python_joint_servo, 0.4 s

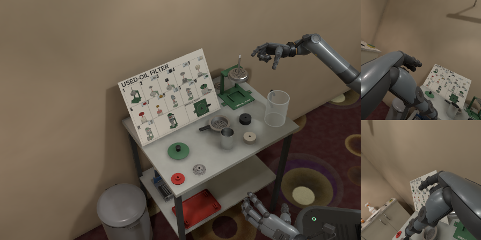R joints -16 20 40 124 95 -58 24, 472 -395 1006, 48 86 -17, 88 -45 17, 61, tips 17 -8 123, 28 94 125, 6 44 75, -13 40 67. L joints -31 59 7 112 -19 37 132, 455 296 998, 23 -92 -31, -92 -10 -38, 96, tips 17 13 122, 29 -106 124, 6 -107 125, -18 -107 121. Torso joints 620. Base. Camera 558 924 1978, 15 -69 -71, -99 -16 -6
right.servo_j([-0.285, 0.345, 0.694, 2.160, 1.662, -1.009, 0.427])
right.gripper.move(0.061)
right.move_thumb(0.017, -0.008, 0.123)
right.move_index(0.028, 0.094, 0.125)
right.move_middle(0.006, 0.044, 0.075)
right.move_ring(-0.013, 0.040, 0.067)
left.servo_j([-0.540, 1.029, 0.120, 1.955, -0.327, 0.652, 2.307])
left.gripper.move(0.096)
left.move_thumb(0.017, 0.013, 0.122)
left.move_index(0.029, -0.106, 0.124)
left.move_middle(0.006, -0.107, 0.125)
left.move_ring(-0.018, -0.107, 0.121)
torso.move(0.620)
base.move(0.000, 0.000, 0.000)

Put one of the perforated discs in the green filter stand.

right.servo_j([-0.143, 0.632, 0.701, 2.005, 1.673, -1.179, 0.432])
right.gripper.move(0.036)
right.move_thumb(0.017, 0.009, 0.115)
right.move_index(0.026, 0.076, 0.109)
